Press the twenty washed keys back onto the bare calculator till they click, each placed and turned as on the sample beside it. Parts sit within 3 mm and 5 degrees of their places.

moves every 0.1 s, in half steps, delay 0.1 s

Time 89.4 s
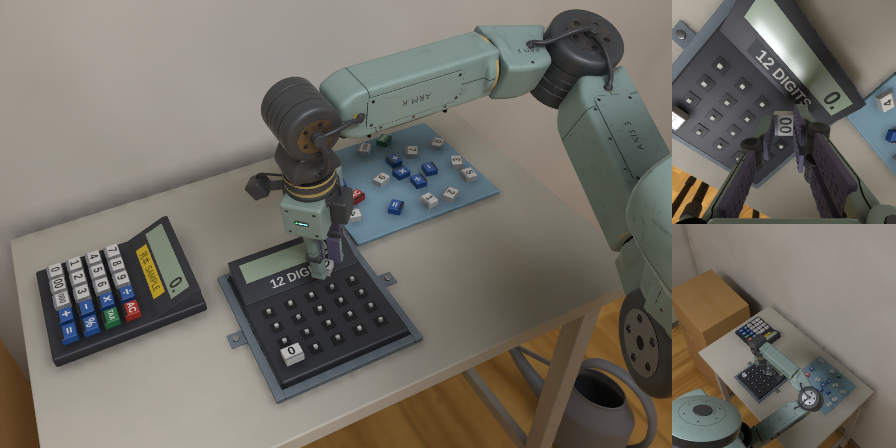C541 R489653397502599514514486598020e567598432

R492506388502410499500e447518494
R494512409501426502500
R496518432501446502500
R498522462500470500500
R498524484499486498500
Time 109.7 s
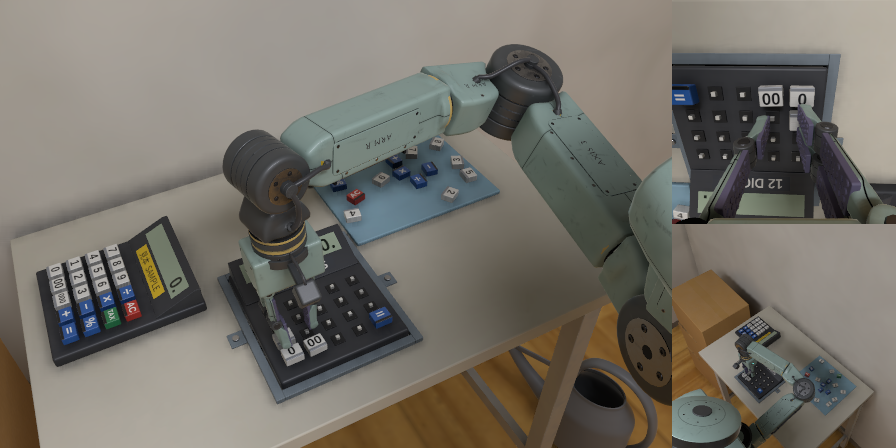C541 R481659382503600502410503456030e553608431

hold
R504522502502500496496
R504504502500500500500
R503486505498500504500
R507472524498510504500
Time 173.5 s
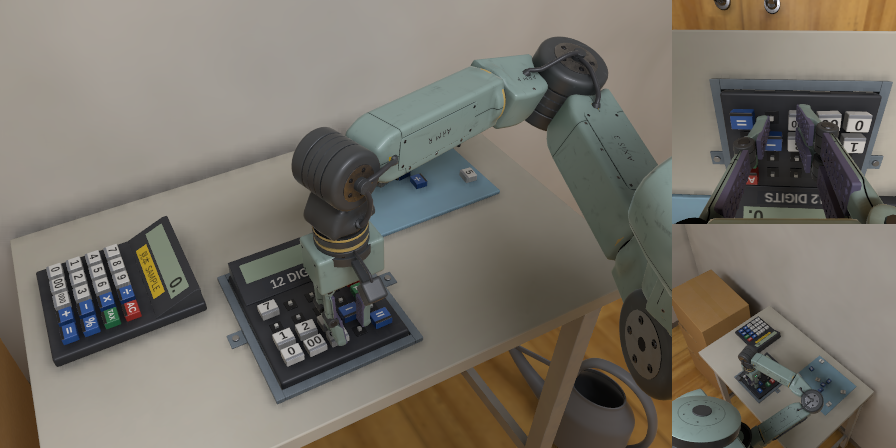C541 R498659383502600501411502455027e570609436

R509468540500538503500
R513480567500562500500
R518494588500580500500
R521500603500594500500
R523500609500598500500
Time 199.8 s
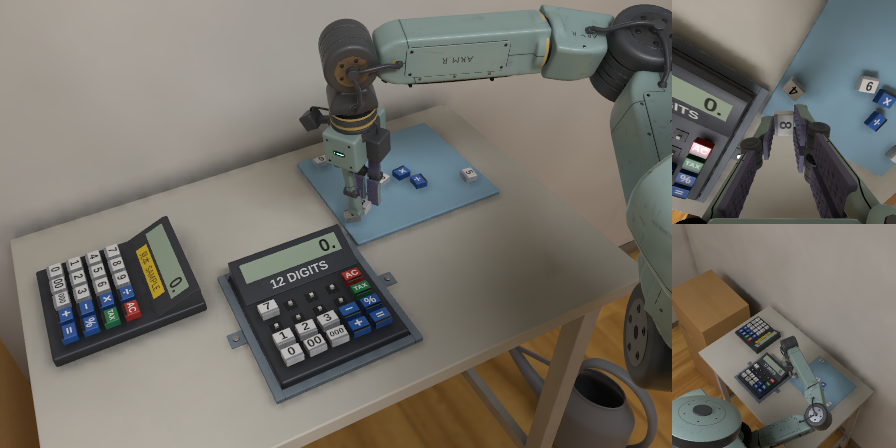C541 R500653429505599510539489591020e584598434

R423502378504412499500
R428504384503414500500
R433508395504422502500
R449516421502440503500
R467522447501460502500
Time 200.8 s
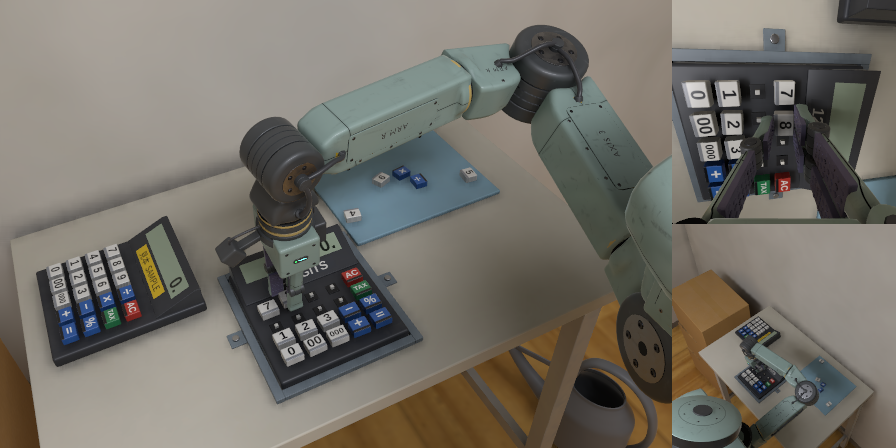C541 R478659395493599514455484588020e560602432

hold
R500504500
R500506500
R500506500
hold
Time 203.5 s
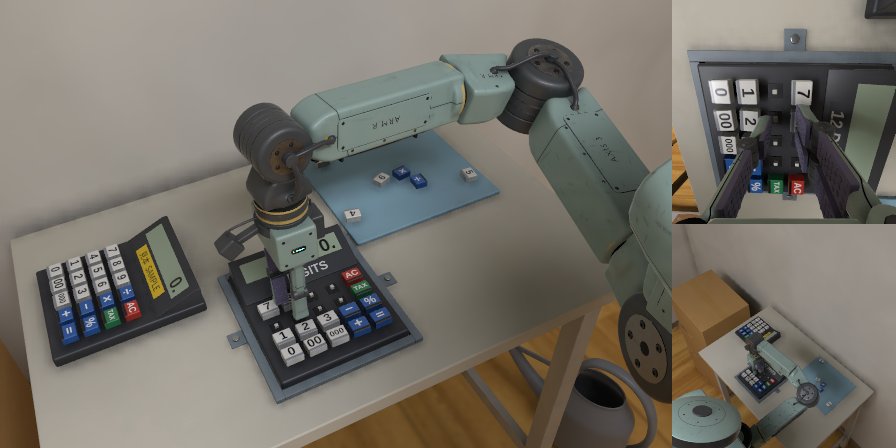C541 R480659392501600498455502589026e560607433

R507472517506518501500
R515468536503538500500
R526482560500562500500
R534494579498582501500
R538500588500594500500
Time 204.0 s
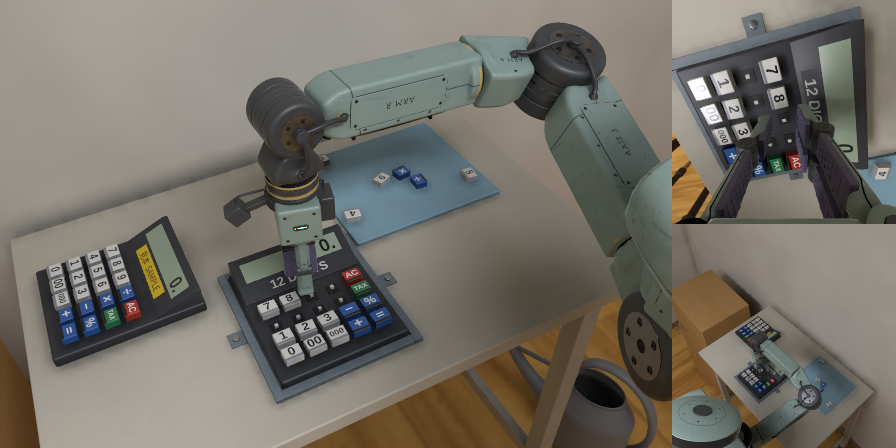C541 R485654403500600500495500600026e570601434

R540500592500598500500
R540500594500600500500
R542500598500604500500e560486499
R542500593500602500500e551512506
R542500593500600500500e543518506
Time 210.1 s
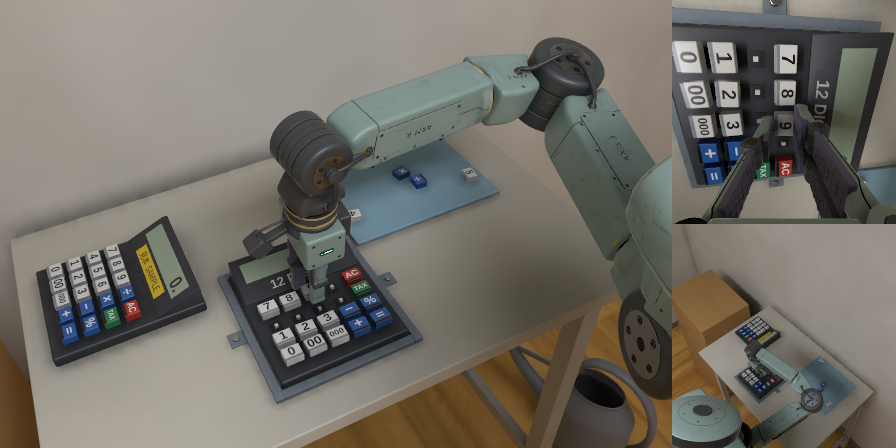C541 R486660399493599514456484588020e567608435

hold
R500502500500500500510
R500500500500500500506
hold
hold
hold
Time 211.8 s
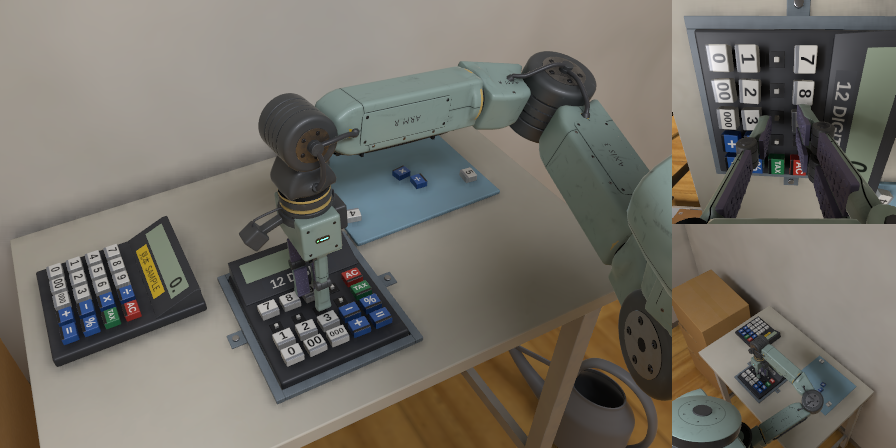C541 R487659395501600496455504589026e566613436

hold
hold
R500506500502500499504
R502486503506498501500
R511472522506484501500e519478499
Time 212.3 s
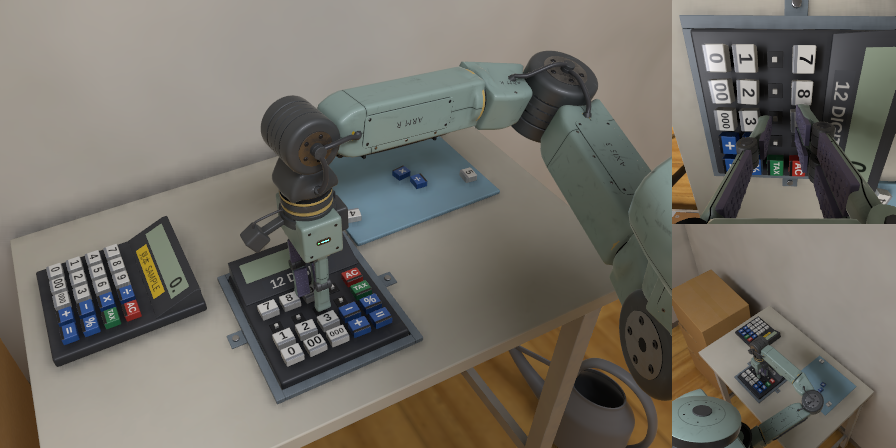C541 R487659396500600500455501589029e567612436

R522468548501466502500e544470500
R538482581500446500500e569488507
R548494606499432498500e582490505
R555500623499420498500e585506506
R559500628500414500500e583500500
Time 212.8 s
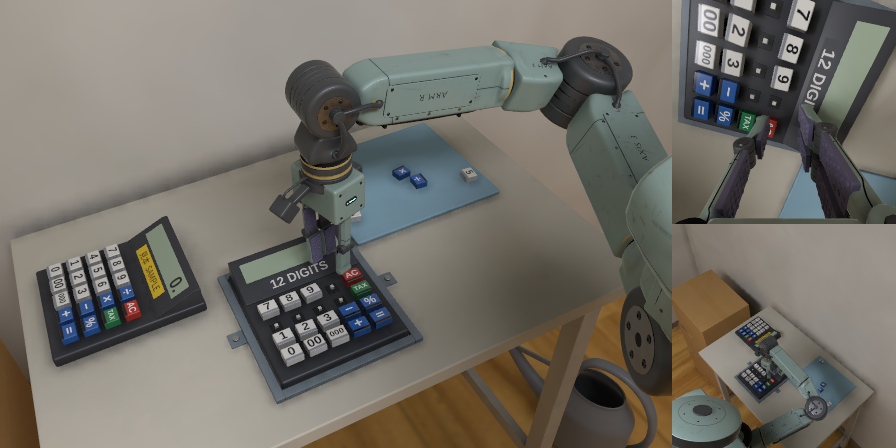C541 R497654417500600500418500557030e584609437

R560500629500412500500e577504497
R560500629502412499500e561506496
R560500629502412499500e556498492
R558502630503412500500e544500493
R556510624503416500500
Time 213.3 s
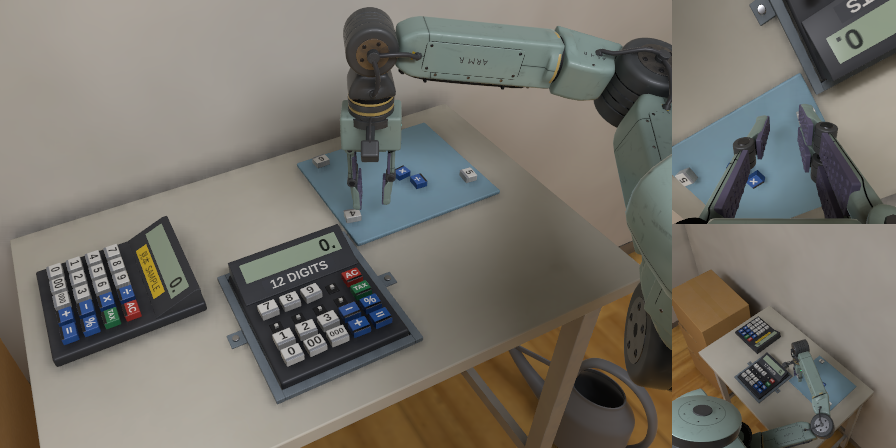C541 R511654448500600499400500491030e600610436

R549524607500424500500
R540530587502440499500
R525528556502460499500
R511516526503478500500
R503506508
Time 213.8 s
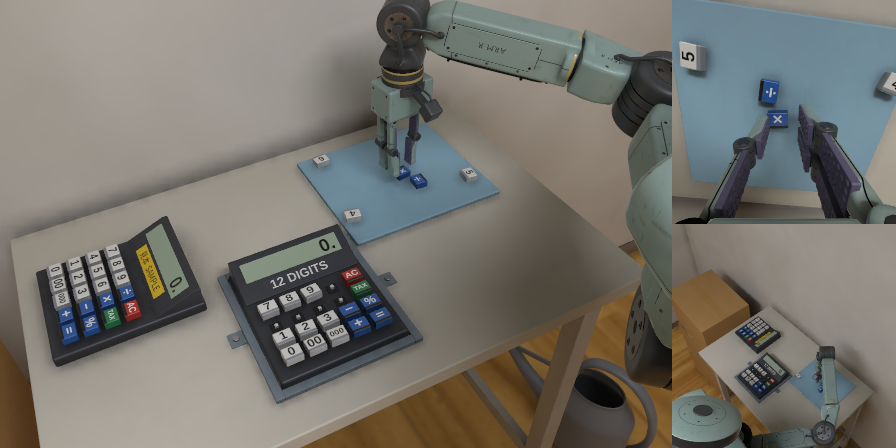C541 R521660470500600499419500441030e604616437

hold
hold
hold
hold
R497512500500502500500
R497520500500504500500
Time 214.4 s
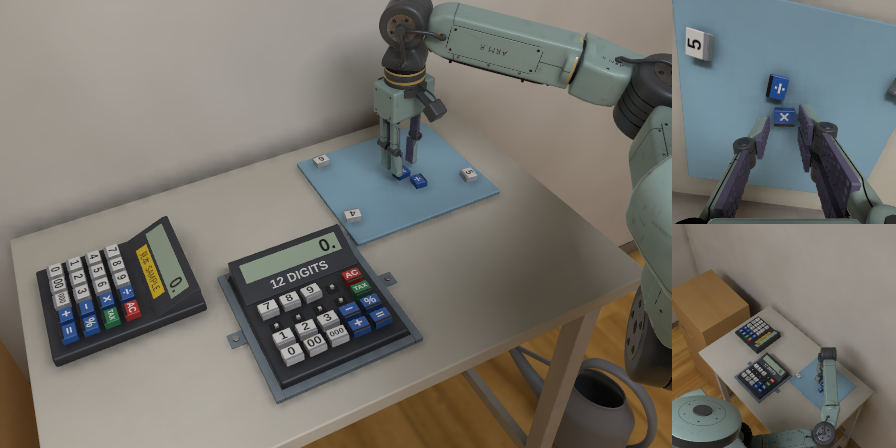C541 R521661470500600500419500441030e604616437

R499522498
R500514500
hold
hold
hold
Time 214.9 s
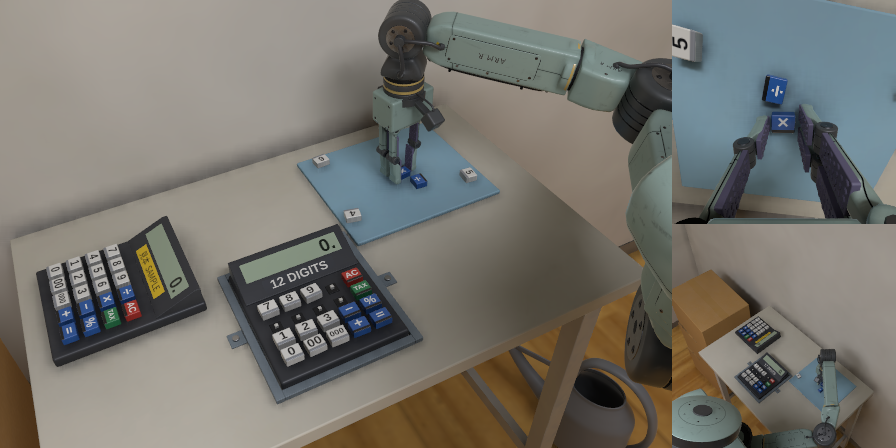C541 R521664470500600500418500442030e604618437

R500500500500500500490
hold
hold
hold
hold
hold
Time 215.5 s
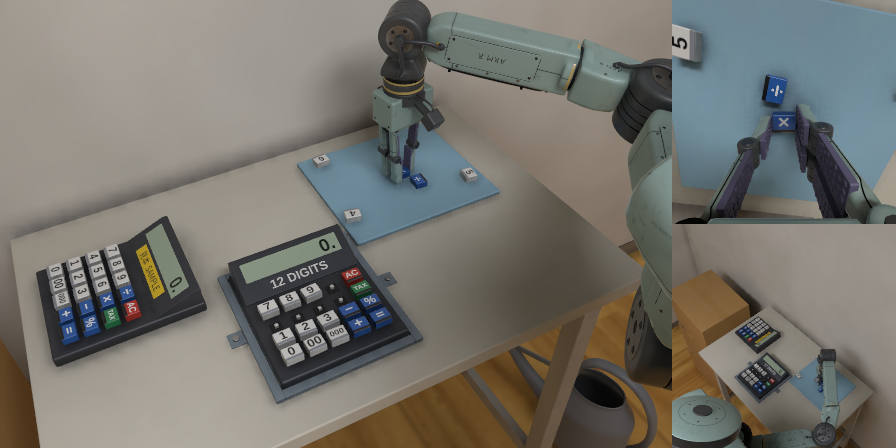C541 R521664470500600500418500442024e604618437

R500498500500500500494
R500484500
R500468497500504500500
R495458486500518500500
R490458473498536501500e497454492
R484466453498558501500e501442487
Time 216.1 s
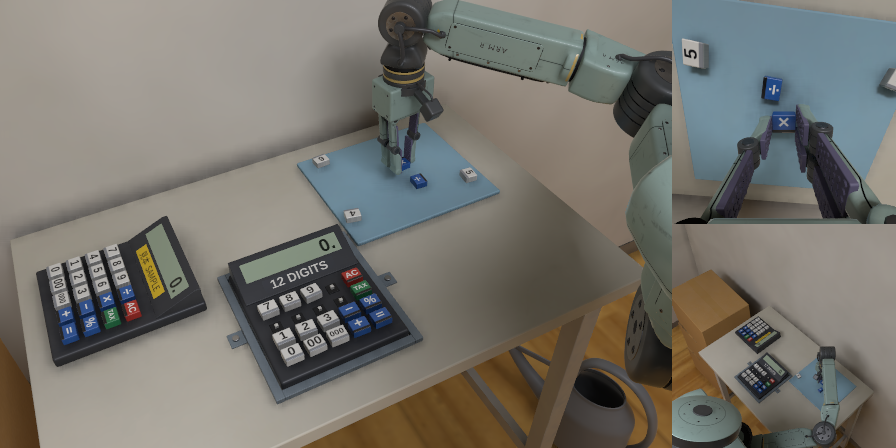C541 R520656466499600500409499458024e604612436

R480474441500576503500e505450487
R475486430499588506500e509466489
R474496425499596506500e507482493
R476500424499596506500e501484494
R474500425499596506500
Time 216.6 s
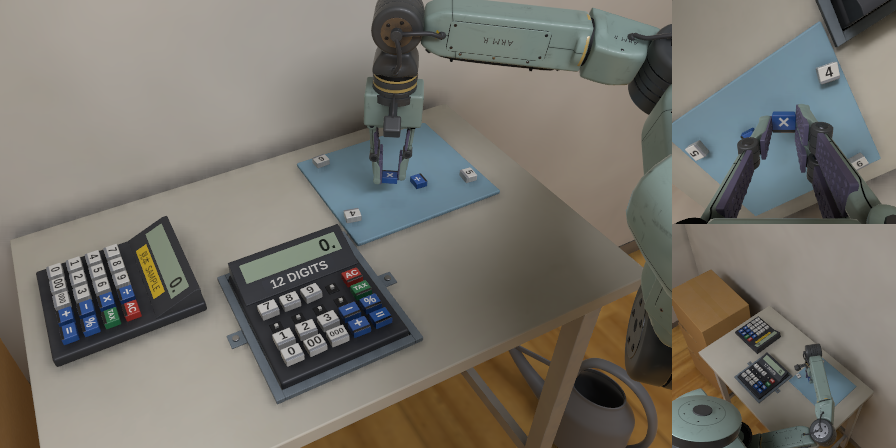C541 R514654450496600502404496527024e605603433

R473498424501598504500
R474500422501598504500e482478496
R473500424503598505500e472498505
R474500425502598503500e463498507
R473500424504598502500e451496507
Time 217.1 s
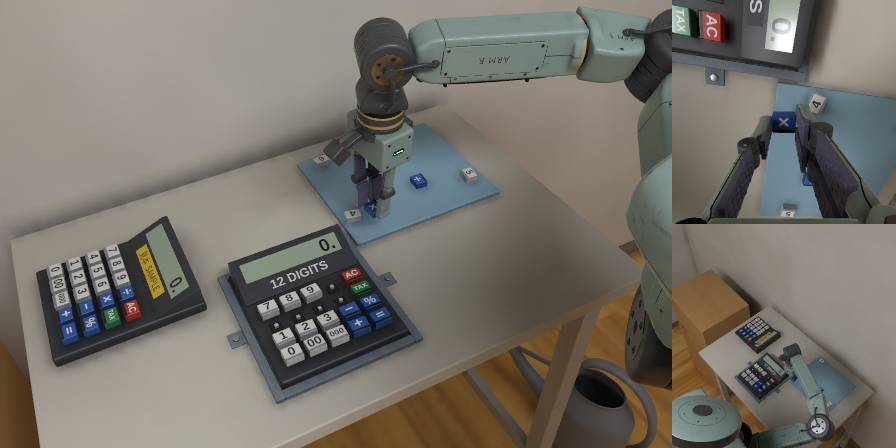C541 R507653430497600508459491591024e599598433

R473500424504596502500e443504509
R470502423503598500500e433498506
R472502426504598499500e429482496
R471500425504600499500e423488496
R472500426504596499500e427484490
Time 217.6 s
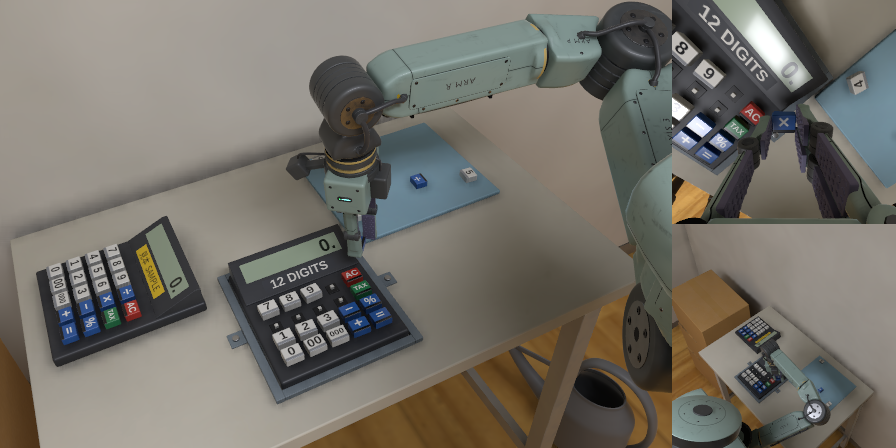C541 R500653411505599512541487590024e582596433

R473506431503592498500e429488489
R476512439502584496500e435504495
R481516452500564497500e452510497
R487518468502546499500e469504498
R494518485500522500500
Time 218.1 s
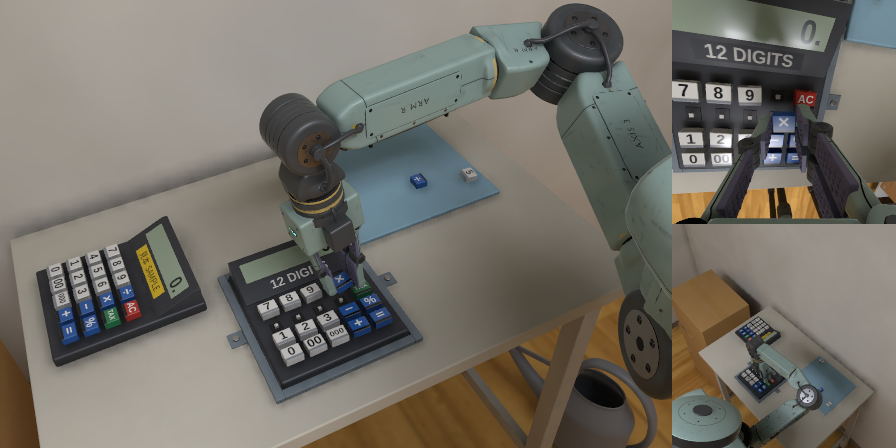C541 R495656397514599508587484547024e568595431

R498518494500508500500
R500514500
hold
hold
R500500500
hold
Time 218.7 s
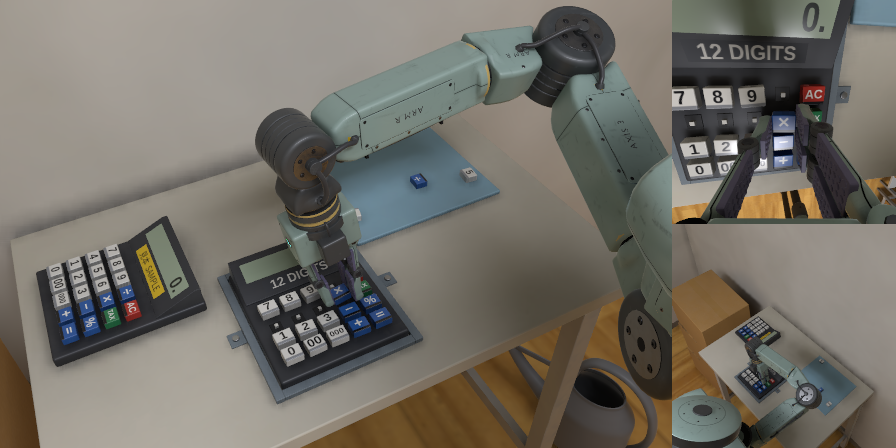C541 R495659396515599507588484544024e567596431

R500504500
R499508498
R499508498
hold
hold
R500500500498500501510
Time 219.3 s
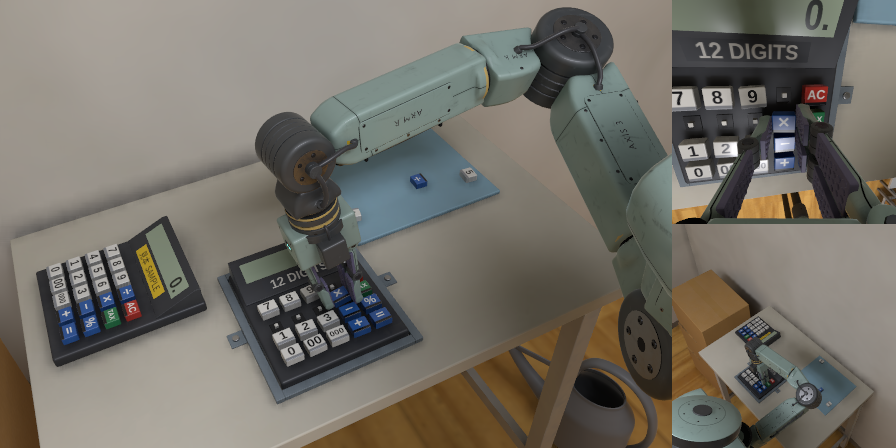C541 R494660396515599507588484544024e566597431

R500500500498500501506
hold
hold
hold
hold
R503490500497500510500
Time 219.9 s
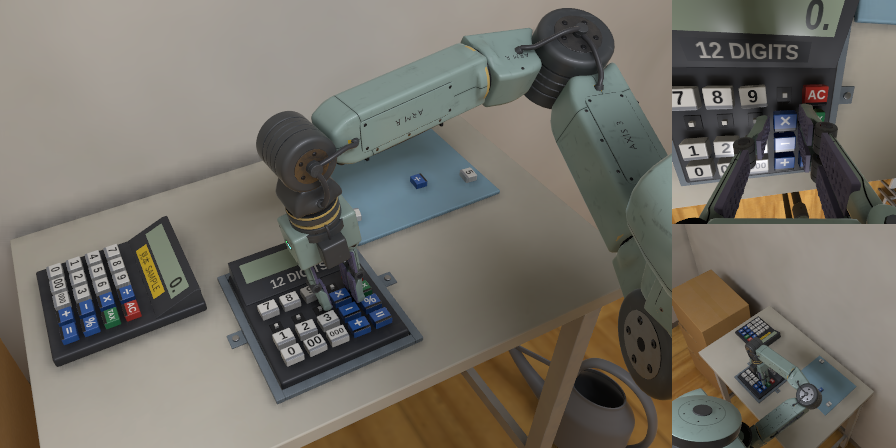C541 R494660396514599507588484544030e567597432

R500482500493500517500
R489486495489500525500
R476496490487500526500
R479506491490500517500
R487510495
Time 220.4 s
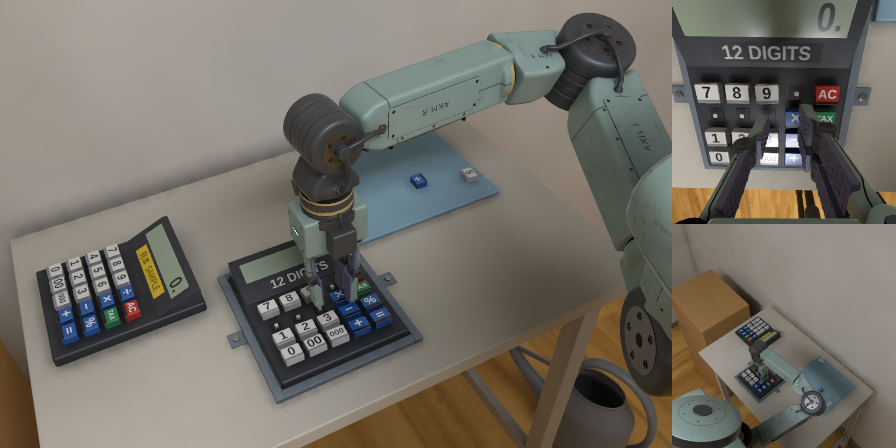C541 R491658394496600498589504545030e575601434

R496514498
R500518500
R500522500
R500528500
R500526500498500501500
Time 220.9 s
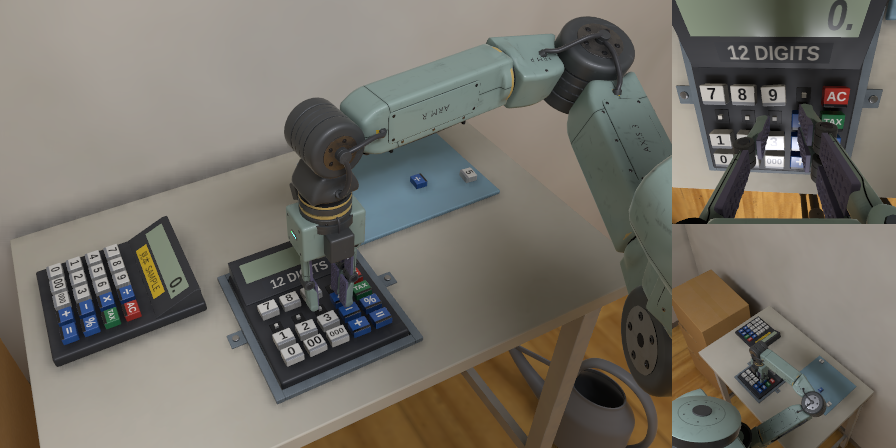C541 R491659394496600498589504545030e574601435

hold
hold
R499506498500500497500
R500486503503498493500
R499472516504484495500
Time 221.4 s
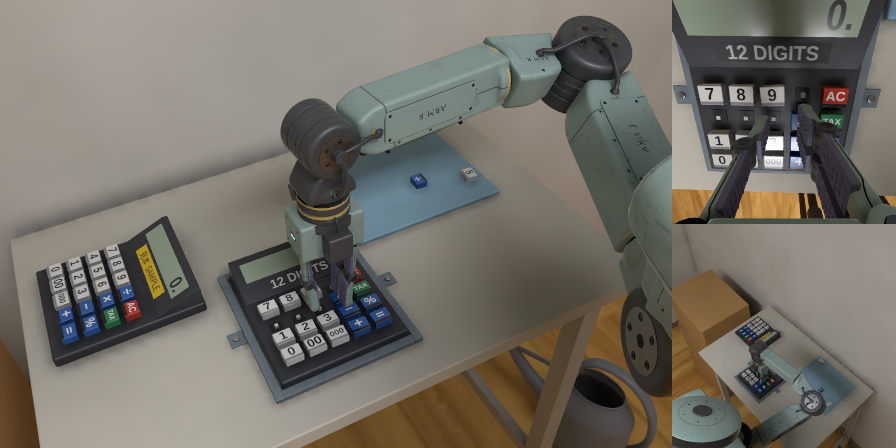C541 R491659394500600499589501545030e573600434

R499468533502464499500
R497482554500442500500
R496496571500424500500
R496500581500414500500
R496500584500410500500
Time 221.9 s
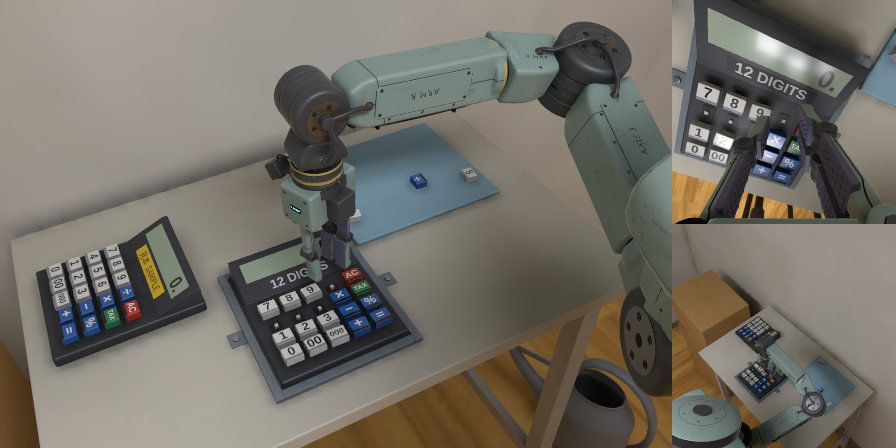C541 R490654409500600500554500584030e575605436

R495500589500404500500
R496502588500404500500e512512504
R495500587501404502500e508504501
R495498589501404502500e504510502
R495500587501404502500e497508502
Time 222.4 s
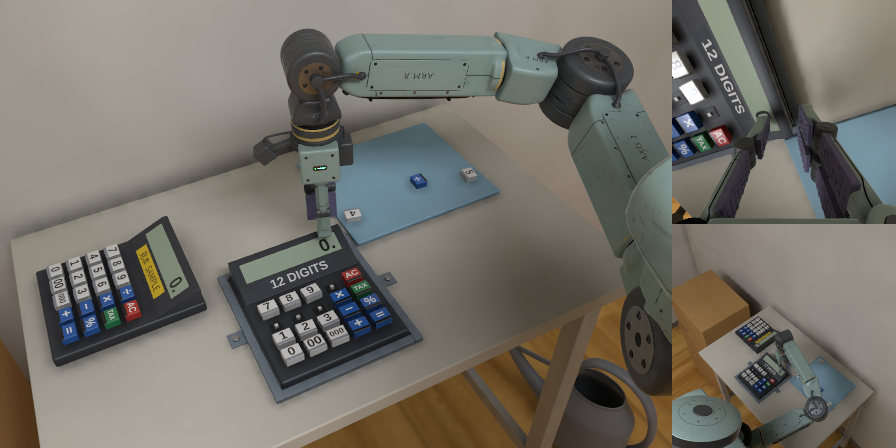C541 R489654432500600499473501596030e577610437

R494502585500406500500e496492498
R494500585503406500500e493492497
R494500585503406500500
R495500589501402502500
R495500589501404502500
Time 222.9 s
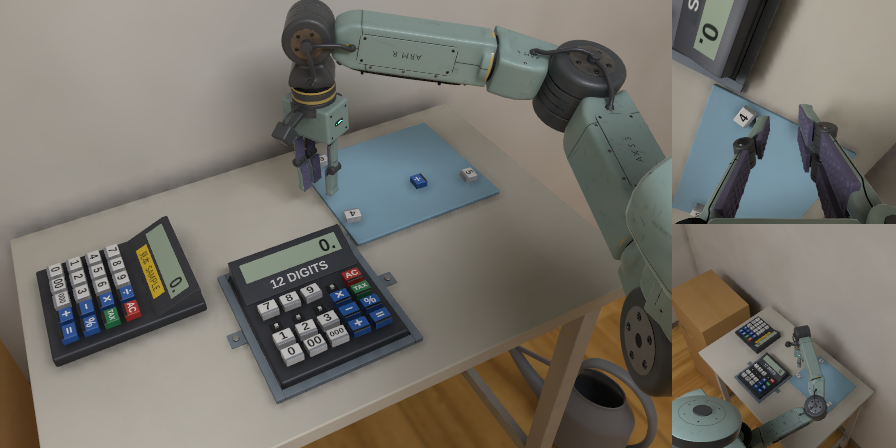C541 R488654454500600499410500543030e574611437

R494500585503406500500
R494504585503406500500
R495518579502412499500
R496530577502416499500
R495530555501436502500
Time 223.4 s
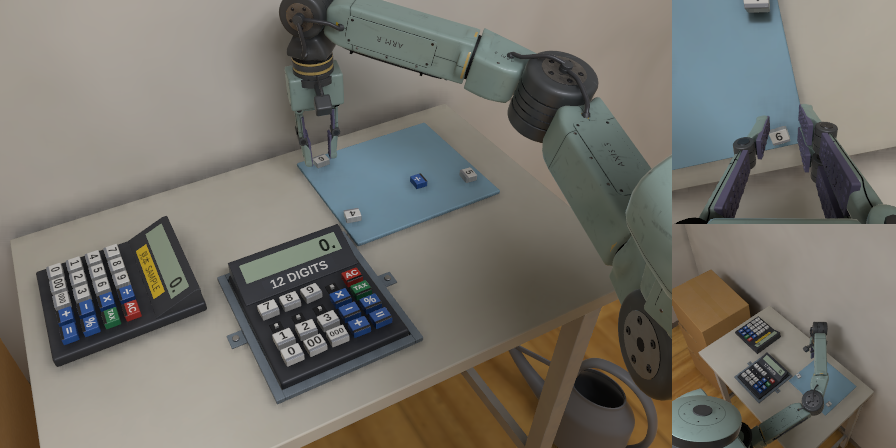C541 R487658475501600499406500467030e565614436

R496522540501456502500
R498510518503478500500
R499504506
hold
hold
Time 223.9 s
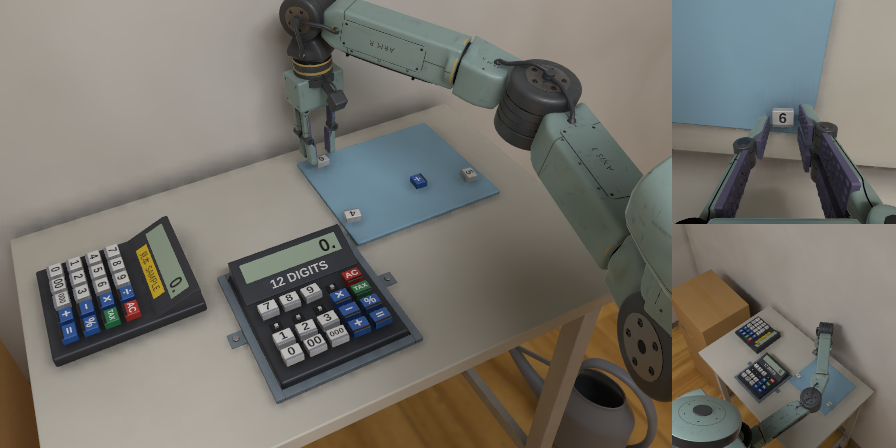C541 R486660481500600500415500448030e563616436

R500510500
R500518500
R500520500
R500514500
hold
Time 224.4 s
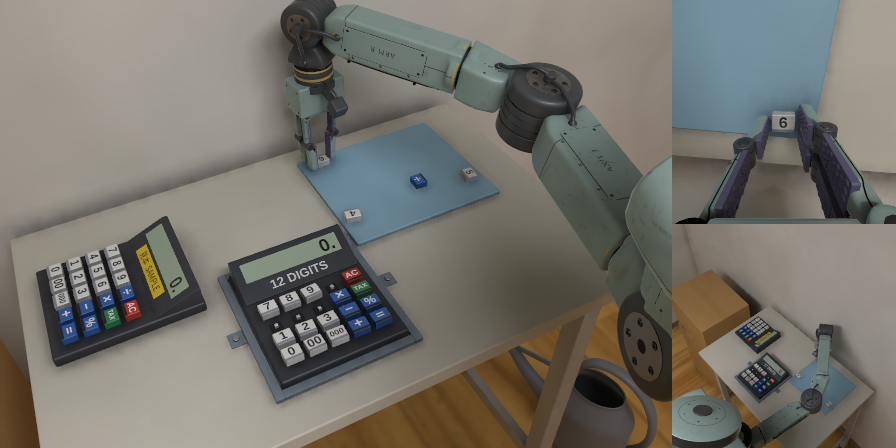C541 R486664481500600500415500448030e564617436

hold
R500500500
hold
R500500500500500500490
hold
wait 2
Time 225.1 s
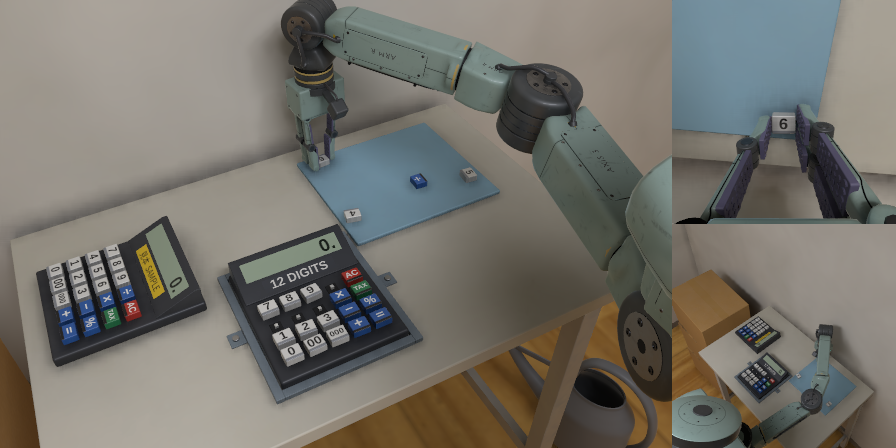C541 R486664481500600500415500448025e564618437

hold
R500500500500500500494
R500498500
R500484500
R500468497500504500500
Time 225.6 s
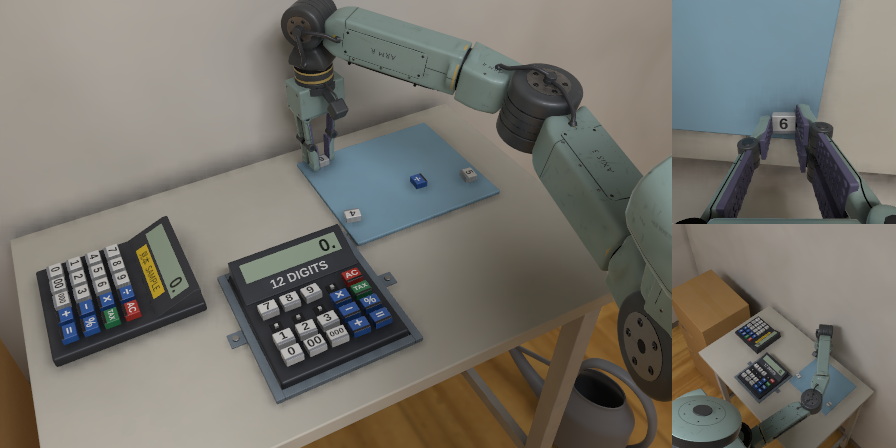C541 R486664481500600500415500448024e564617436

R500456483498518501500
R500456466498534501500
R501466446500556503500
R502476430500576503500
R503488417498588504500
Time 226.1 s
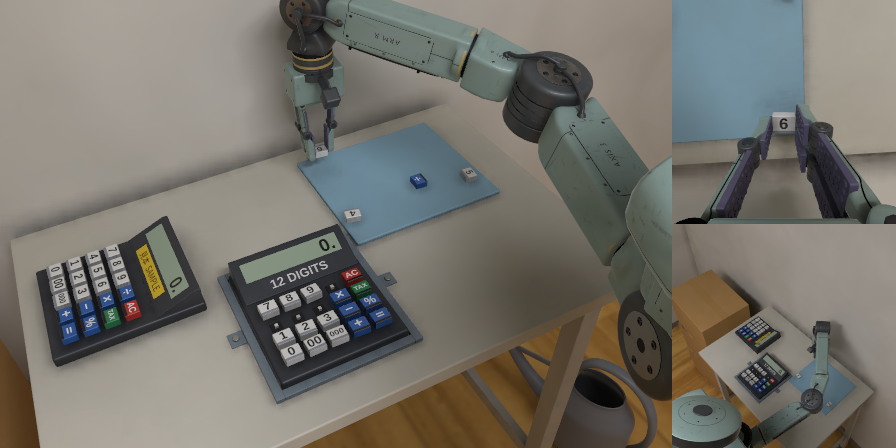C541 R486654472498600501403499476024e569612437

R504498412498592504500
R502502410499594506500
R501500408499596506500
R501498408501596504500e523486498
R500498410501596504500
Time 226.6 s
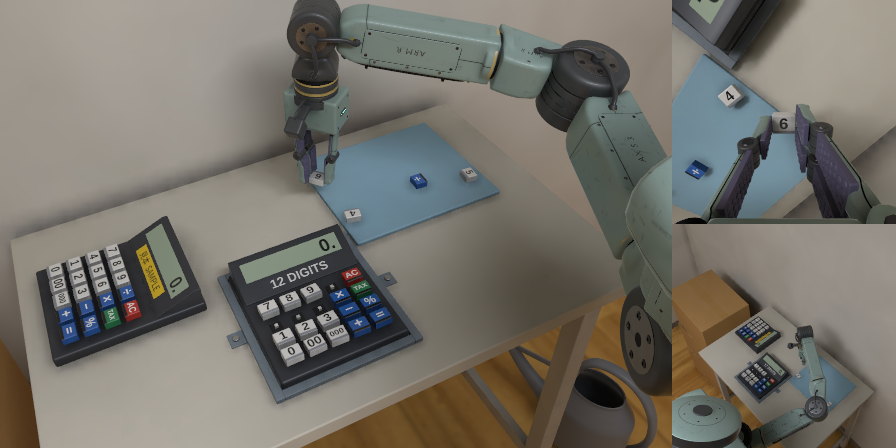C541 R487653450495600504416494555024e578609437

R500498410502596503500
R501498411501594502500
R500500410503594500500
R501500411503594500500
R500500410503596500500
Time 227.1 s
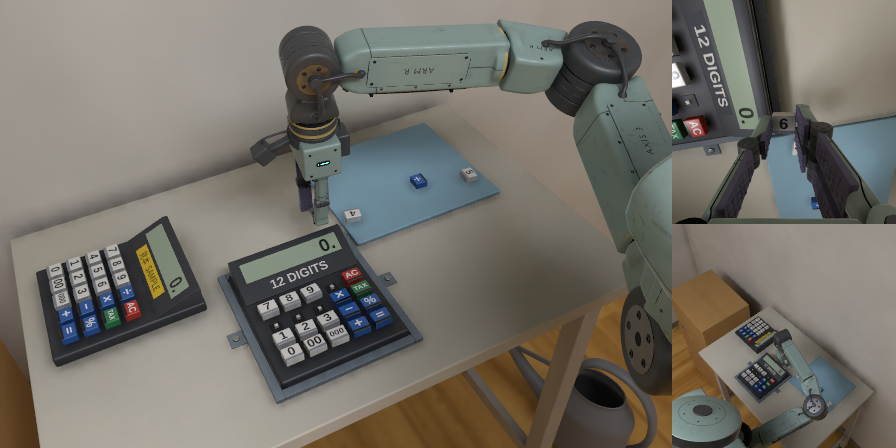C541 R487653426499599510485490598024e576600434

R501500411503596500500e463468482
R500502410504596499500e450492489
R499504412503594498500e448494488
R498508418502588496500e451484483
R500512427502582496500e453502489
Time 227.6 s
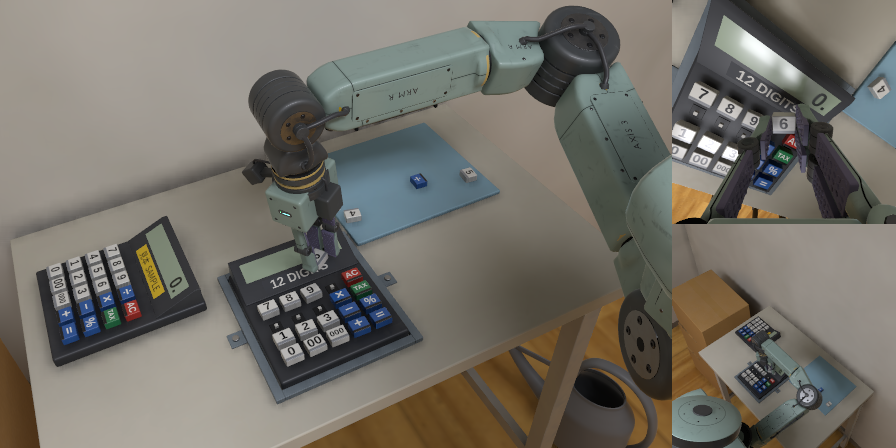C541 R487653403509599511563486576024e564594430

R500516444502564499500e463516497
R499518461502544499500e477514499
R499520481500522500500
R500520493
hold
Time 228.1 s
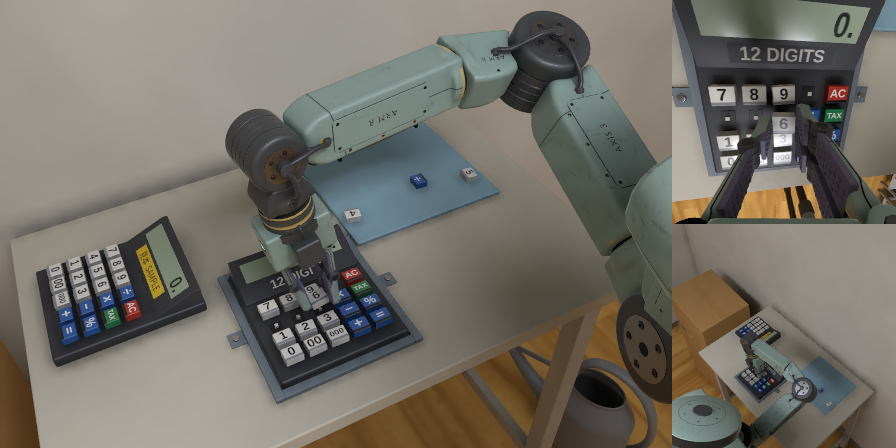C541 R487658392514599507588484544024e559597429

R501504502500500500500
hold
hold
R500506500
R501510502
hold
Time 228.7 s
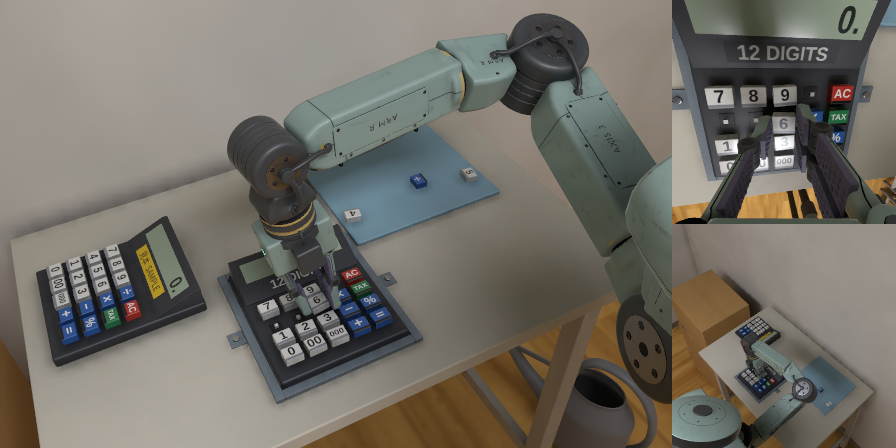C541 R487660392514599507588484544024e559598430

hold
R498502501
hold
R500502500500500500510
R500502500500500500506
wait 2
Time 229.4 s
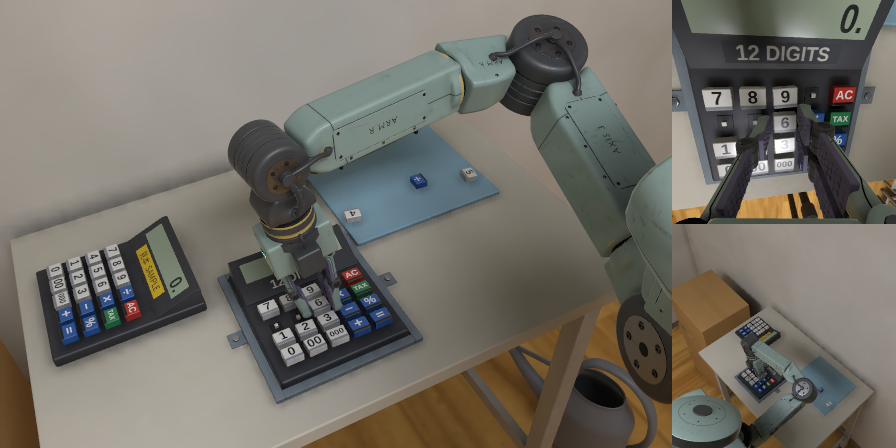C541 R487660393514599507588484544030e559598430

hold
hold
R501488502496500508500
R500480500491500519500
R489484495487500526500
R476498487487500526500
